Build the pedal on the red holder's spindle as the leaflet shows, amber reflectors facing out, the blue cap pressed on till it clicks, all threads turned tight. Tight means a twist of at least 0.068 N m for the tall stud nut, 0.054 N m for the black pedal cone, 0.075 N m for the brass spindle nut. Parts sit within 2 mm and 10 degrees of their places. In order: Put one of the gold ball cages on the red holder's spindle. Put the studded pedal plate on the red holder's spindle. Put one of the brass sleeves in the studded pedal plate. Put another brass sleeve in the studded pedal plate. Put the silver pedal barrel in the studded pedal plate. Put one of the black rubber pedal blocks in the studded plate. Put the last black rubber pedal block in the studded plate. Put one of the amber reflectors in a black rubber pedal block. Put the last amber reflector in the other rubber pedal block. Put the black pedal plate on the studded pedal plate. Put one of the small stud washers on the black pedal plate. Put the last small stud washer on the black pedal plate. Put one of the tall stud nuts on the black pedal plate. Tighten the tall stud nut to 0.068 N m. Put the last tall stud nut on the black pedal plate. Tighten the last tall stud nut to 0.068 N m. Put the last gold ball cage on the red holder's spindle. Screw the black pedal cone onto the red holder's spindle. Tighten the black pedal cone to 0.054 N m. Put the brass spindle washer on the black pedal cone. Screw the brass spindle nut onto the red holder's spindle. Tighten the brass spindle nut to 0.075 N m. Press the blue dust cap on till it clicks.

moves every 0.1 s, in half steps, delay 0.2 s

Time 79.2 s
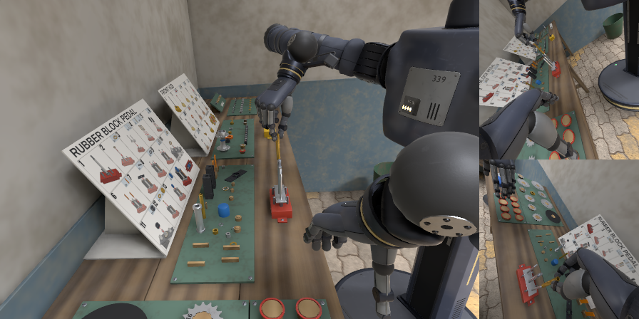C525 R519565420500600500421500439000t516537625i516557626m506544566r490541559l478541553e531513516 L534579322499600500521500402096t515512623i521394624m504394625r487393622l472396602e605565293

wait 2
R503506502498500503500
R505516503494500506500
R505524503494500506500
R502532504
R502548501499500502500
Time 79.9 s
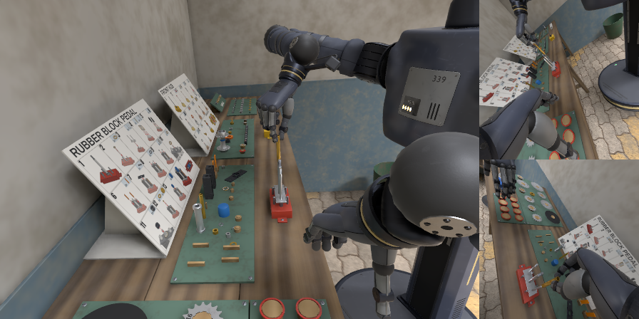C525 R520566420498600498421497439000t516537625i516557626m506544566r490541559l478541553e531515517 L534579322499600500521500402096t515512623i521394624m504394625r487393622l472396602e605565293

R502560501e493524496
R502562501
R500556500
R501540498
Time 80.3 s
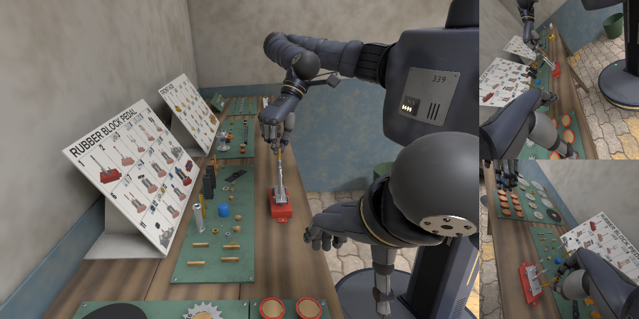C525 R520578421496600497421495439000t516537625i516557626m506544566r490541559l478541553e530521517 L534579322499600500521500402096t515512623i521394624m504394625r487393622l472396602e605565293

R500522500
hold
R500502500
hold
